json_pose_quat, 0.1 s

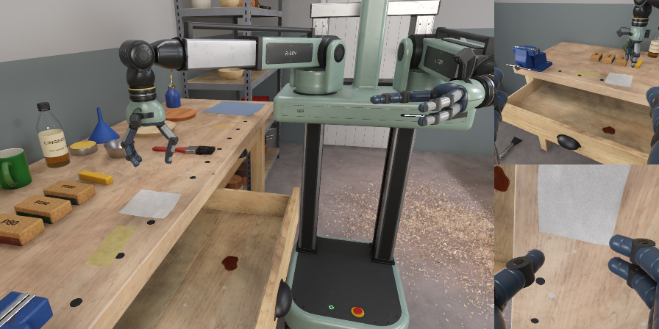R 546 -528 987, -1 0 -100, 27 -96 0, 59, tips 0 -39 145, 12 38 146, -12 38 146. L 577 12 1147, 41 -91 -11, -91 -40 -5, 126, tips 0 75 145, 12 -74 147, -12 -74 147. Camera 1222 -106 1292, -89 -24 -39, -25 97 -2
{"right": {"position": [0.546, -0.528, 0.987], "rotation": [0.000, -0.991, -0.137, 0.004], "gripper": 0.059, "thumb": [0.000, -0.039, 0.145], "index": [0.012, 0.038, 0.146], "middle": [-0.012, 0.038, 0.146]}, "left": {"position": [0.577, 0.012, 1.147], "rotation": [0.350, 0.613, -0.420, 0.570], "gripper": 0.126, "thumb": [0.000, 0.075, 0.145], "index": [0.012, -0.074, 0.147], "middle": [-0.012, -0.074, 0.147]}}

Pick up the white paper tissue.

{"right": {"position": [0.563, -0.526, 0.960], "rotation": [0.002, -0.996, 0.090, -0.001]}}
